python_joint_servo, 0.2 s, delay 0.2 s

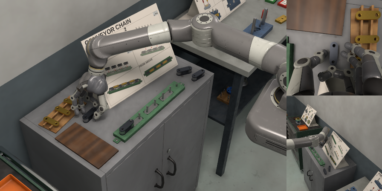R joints 20 91 80 61 131 -80 -117, 760 217 25, 2 32 -95, 100 -7 0, 40, tips 0 -33 176, 30 39 178, 0 31 178, -30 -25 119. Torso joints 882. Base. Camera -52 1139 1210, 39 -63 -67, -85 -52 0
arm.servo_j([0.351, 1.596, 1.389, 1.068, 2.286, -1.393, -2.037])
arm.gripper.move(0.040)
arm.move_thumb(0.000, -0.033, 0.176)
arm.move_index(0.030, 0.039, 0.178)
arm.move_middle(0.000, 0.031, 0.178)
arm.move_ring(-0.030, -0.025, 0.119)
torso.move(0.882)
base.move(0.000, 0.000, 0.000)

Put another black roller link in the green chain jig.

arm.servo_j([0.351, 1.596, 1.389, 1.069, 2.284, -1.391, -2.037])
arm.gripper.move(0.010)
arm.move_thumb(0.000, -0.015, 0.175)
arm.move_middle(0.000, 0.017, 0.179)
arm.move_ring(-0.030, -0.025, 0.120)
